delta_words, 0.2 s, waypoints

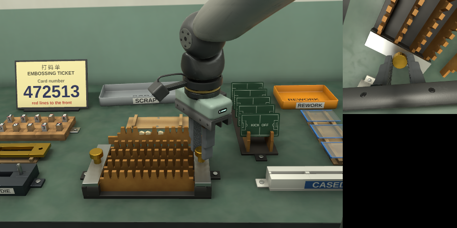R 47 372 558, 0 100 0, -54 0 84, 24. Camera 1239, -1 47 88, 100 3 0

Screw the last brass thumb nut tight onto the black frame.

R right 0 cw 55 close 24
